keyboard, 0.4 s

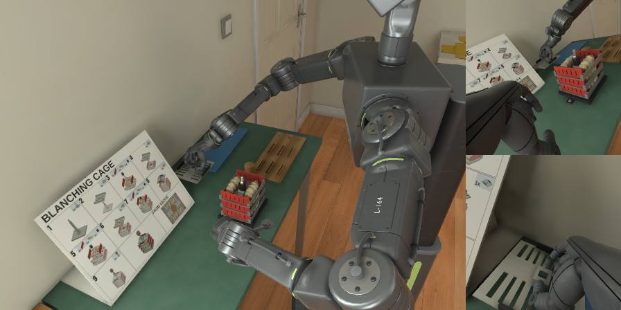R -182 790 996, -20 91 -38, -89 -1 45, 9, tips 15 23 90, 15 54 92, 5 37 55, -8 34 49, -18 34 45. L -30 722 620, 20 93 31, 59 14 -79, 18, tips 14 -18 90, 14 -61 91, 5 -36 62, -8 -34 56, -18 -33 50. Base. Camera 855, -3 59 81, 100 5 0

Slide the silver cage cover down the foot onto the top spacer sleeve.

R> d71 r47 s19 x9 thumb 1 1 -1 index 1 -2 -1 middle 0 1 -2 ring 0 1 -1 little 0 1 -1
